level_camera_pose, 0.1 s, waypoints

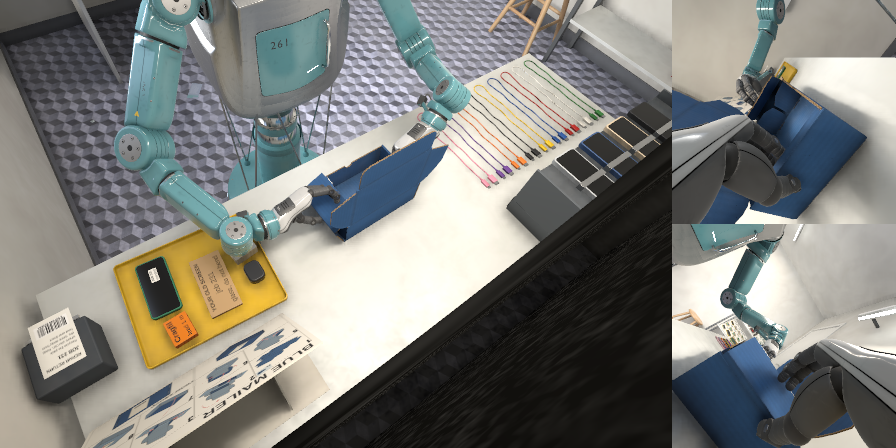R 22 801 499, 72 65 24, 49 -73 49, 52, tips 15 13 125, 21 81 126, 4 79 126. L 222 834 640, -1 95 -31, 81 19 56, 3, tips 15 -36 124, 22 -54 125, 4 -54 126. Base. Camera 890, 5 87 50, 100 -6 0
R506700375572565524549427549052t500500500i500500500m500500500 L556708410499595469581519556003t500500500i500500500m500500500 B500500500

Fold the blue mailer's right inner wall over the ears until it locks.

R511700378570566528545429554050t500501500i500499499 L555708410499595469581519556000t507472487i498520490m501509496 B500499500
